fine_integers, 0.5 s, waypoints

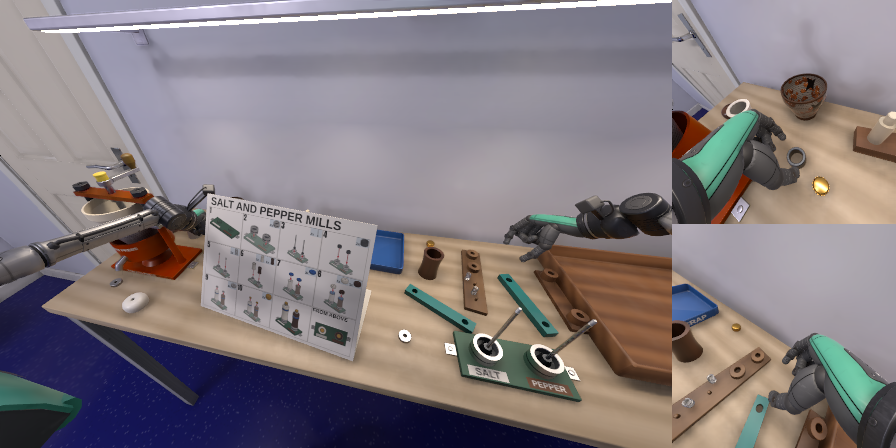R 641 -338 89, -11 36 -93, 97 26 -1, 31, tips 15 15 124, 15 79 125, 6 43 74, -10 40 66, -22 39 59. L 583 519 47, 30 -25 -92, -64 -77 0, 31, tips 15 -15 125, 15 -78 126, 6 -44 74, -10 -40 66, -21 -39 60. Base. Camera 124 20 503, 77 19 -61, 22 -98 -2
64085,-33814,8888,-17113,-22287,-3267,3082,1520,1517,12416,1505,7852,12508,632,4346,7428,-997,4013,6582,-2169,3929,5933,58305,51887,4718,27805,-10011,5618,3054,1494,-1518,12452,1524,-7789,12550,617,-4353,7425,-980,-4004,6615,-2117,-3910,5967,0,0,0

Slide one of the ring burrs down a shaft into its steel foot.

64058,-33833,8889,-17137,-22332,-3267,3075,1527,1520,12417,1550,7868,12495,625,4350,7365,-1004,3981,6612,-2094,3884,5936,58913,51060,2183,27861,-9895,5630,3067,1490,-1496,12451,1506,-7749,12558,637,-4368,7395,-984,-4004,6667,-2080,-3881,5990,-2,8,2
